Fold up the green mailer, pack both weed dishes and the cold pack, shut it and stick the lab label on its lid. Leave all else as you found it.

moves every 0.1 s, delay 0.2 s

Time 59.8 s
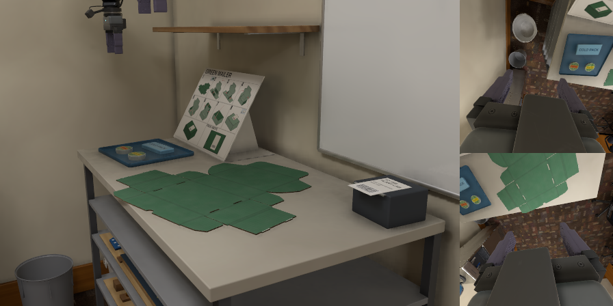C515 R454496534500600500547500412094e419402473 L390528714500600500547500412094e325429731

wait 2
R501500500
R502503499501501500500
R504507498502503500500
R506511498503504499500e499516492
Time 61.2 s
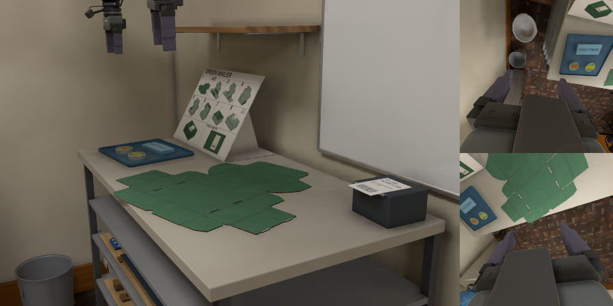C515 R460518532502599512530511405094e419426467 L390528714500600500547500412094e325430731

R493553521501502502500e507552512
R489553526500500503500e508553518
R486552531499498503500e509550523
R483549536499496502500e510545528
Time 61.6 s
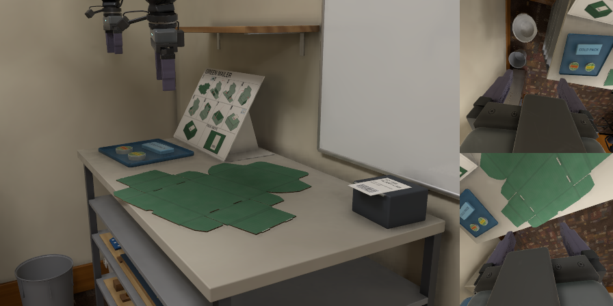C515 R458543542497599514526515404094e423455472 L390528714500600500547500412094e325429731

R481545539498494501500e511542532
R480540539497492500500e511538535
R480534539496490499500e510533537
R481529538496490499500e509528538
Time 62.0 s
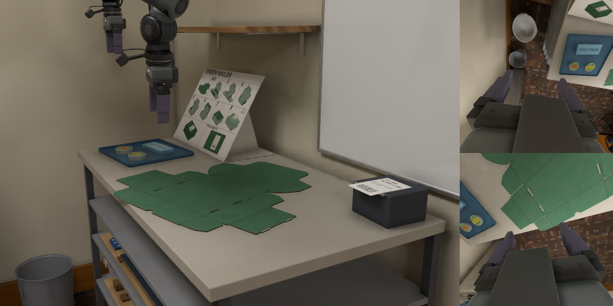C515 R450563558494599511534512407094e428474486 L390528714500600500547500412094e325430731

R483525536497490498500e508523536
R485520532497490497500e507519534
R487515527497491497500e507514531
R490511523497492497500e505511527
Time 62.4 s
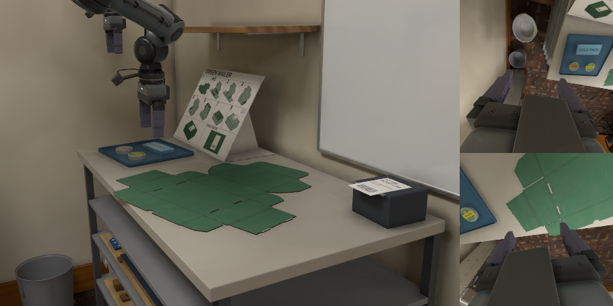C515 R442575574495600504548506413094e431485502 L390528714500600500547500412094e325429731

R492509518498493497500e504508522
R494506514498494498500e503505516
R497503508499497498500e502503510
R499501504500499499500
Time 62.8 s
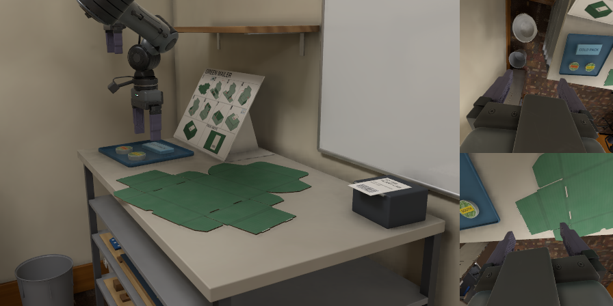C515 R439579582499600501557501418094e433488510 L390528714500600500547500412094e325429731

hold
hold
hold
hold
L501502499
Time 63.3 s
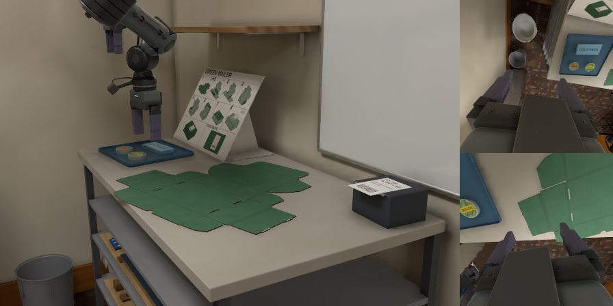C515 R438579584500600500558500419094e434489513 L390527714500600500547500412094e325430731

L503505497501501500500
L505509494e509508499
L507513492502501500500e510512500
L508516489502502500500e514515498
Re500500500 L509519486502502500500e515517498
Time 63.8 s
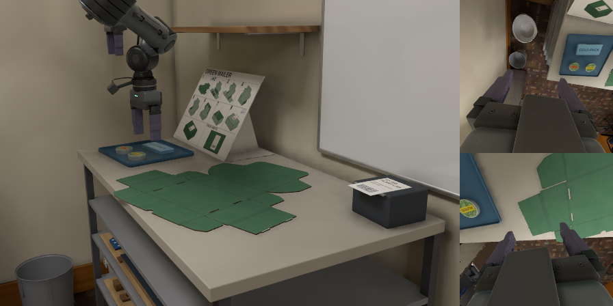C515 R438579584500600500558500419094e434489513 L391530713500600501546501411094e327431731

L511522482502502499500e517521496
L511525477501502499500e516526495
L511528473501502498500e516531493
L510529469500501498500e515534491
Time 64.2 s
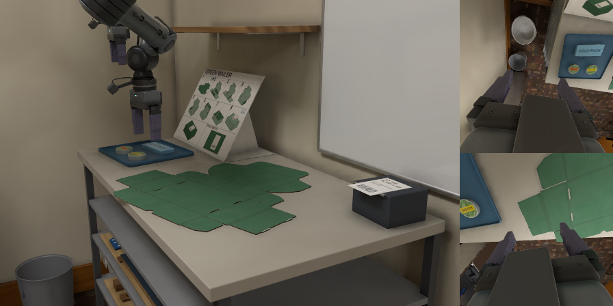C515 R438579584500600500558500419094e434488513 L395538707500600504543504410094e334439730

L509530464499501498500e514536489
L508531461499500498500e512538487
L506531458498499498500e509540485
L503530456497498498500e505541483
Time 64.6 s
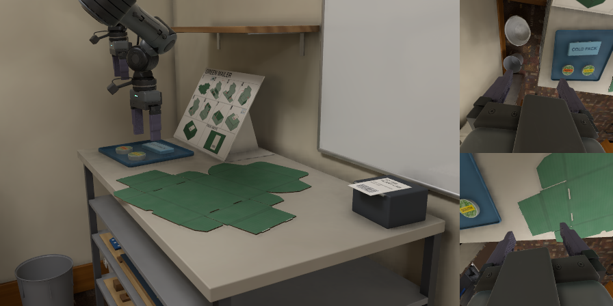C515 R438579584500600500558500419094e434489513 L400552691503600504541502409094e342458724

L501528456497497498500e502541481
L499526456497496498500e499540479
L497524457496496498500e496537479
L495522460496495499500e493535479
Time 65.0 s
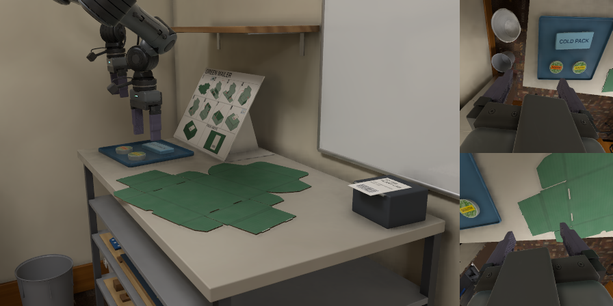C515 R438579584500600500558500419094e434489513 L401565672505600500545498411094e344476716

L494518464497494499500e492532478
L493515467497495500500e491528479
L493513472497495500500e491524481
L494511477498495500500e492520484
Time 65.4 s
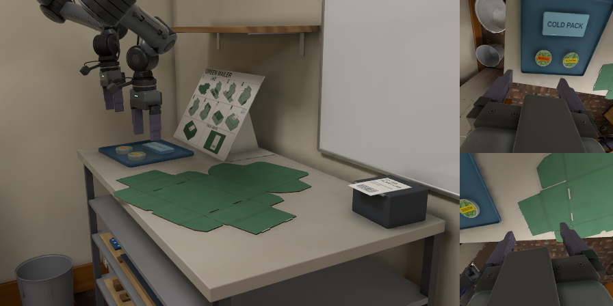C515 R438579584500600500558500419094e434489513 L399573656507600496551493414094e342487709

L494509482498496500500e493515487
L496506486498497500500e494511490
L497503492e496507494
L499501497
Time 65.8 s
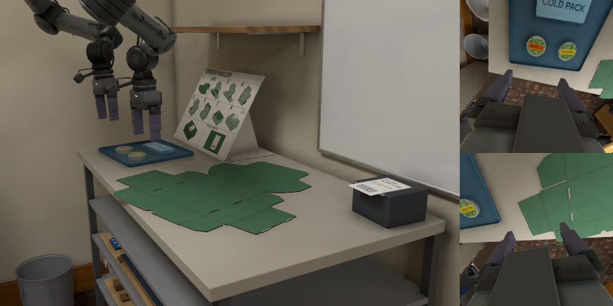C515 R438579583500600500558500419094e434489513 L396579645506599492557490419094e337497700

hold
hold
R500509500500500500460 L500510499500500501460
R500517500500500500460 L500518498500500501460
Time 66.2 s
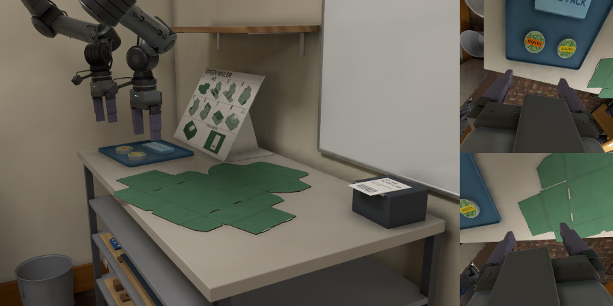C515 R438579584500600500558500419094e434489513 L395579644507599491558489419094e337498700

R499514499500500500460 L500513498500500500460
L500504500
hold
R501499500500500500460 L500500500500500500460
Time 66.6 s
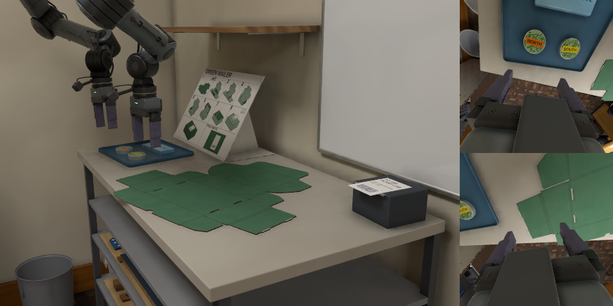C515 R438584584500600500558500419090e433490513 L395584643506599492558490419089e337499698

R500500500500500500460 L500500500500500500460
R500500500500500500460 L500500500500500500460
R500500500500500500460 L500500500500500500462
hold
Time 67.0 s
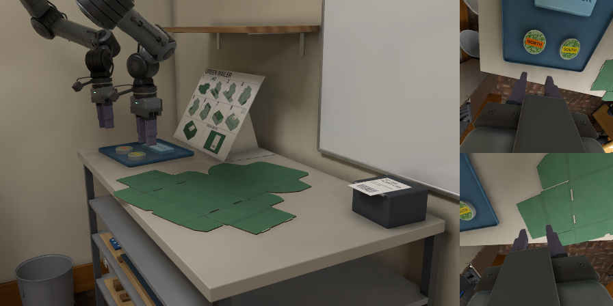C515 R438584584500600500559500419025e433490513 L395584643506599492558490419024e337499698

hold
hold
hold
B501496501
B502488502
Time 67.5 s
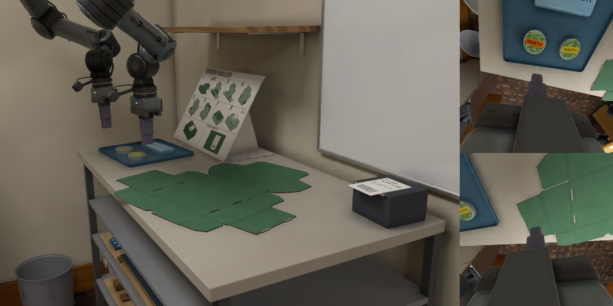C515 R438584584500600500558500419000e433490513 L395584643506599492558490419000e337499698

B503479504
B505470506
B506462508
B507455509
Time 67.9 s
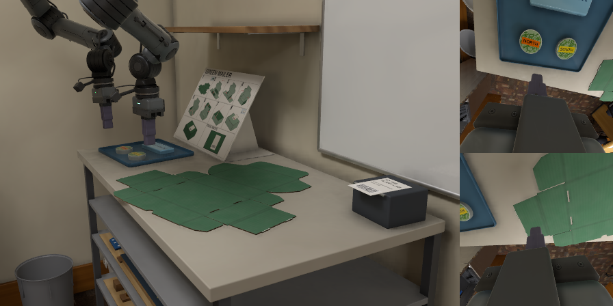C515 R442584579500600500559500419000e439490508 L398584638506599492559490420000e340499692

B508449510
B510444511
B510439512
B511436513
